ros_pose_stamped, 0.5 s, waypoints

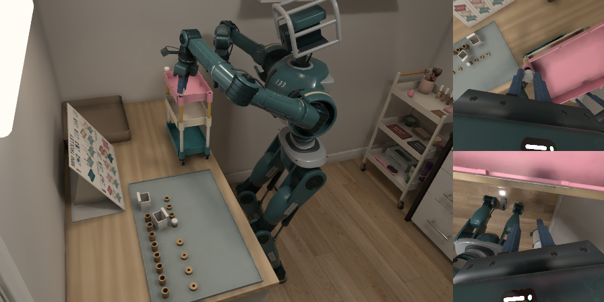R 302 -197 297, 1 0 -100, 48 -88 0, 34. L 486 -32 387, 15 -10 -98, -51 -86 2, 23. Base. Camera 608 1200 1049, -20 -76 -61, -98 20 7
right_pose: {position: {x: 0.3025, y: -0.1971, z: 0.2970}, orientation: {x: -0.968, y: -0.249, z: -0.006, w: 0.000}}
right_gripper: {position: 0.0341}
left_pose: {position: {x: 0.4855, y: -0.0320, z: 0.3871}, orientation: {x: 0.961, y: -0.262, z: 0.084, w: 0.031}}
left_gripper: {position: 0.0225}
base: {forward: 0.0000, left: 0.0000, turn_left: 0.000}

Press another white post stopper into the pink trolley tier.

right_pose: {position: {x: 0.3025, y: -0.1970, z: 0.2970}, orientation: {x: -0.968, y: -0.250, z: -0.005, w: 0.000}}
left_pose: {position: {x: 0.4880, y: -0.0331, z: 0.3768}, orientation: {x: 0.961, y: -0.262, z: 0.084, w: 0.031}}
left_gripper: {position: 0.0005}
base: {forward: -0.0003, left: -0.0001, turn_left: 0.000}
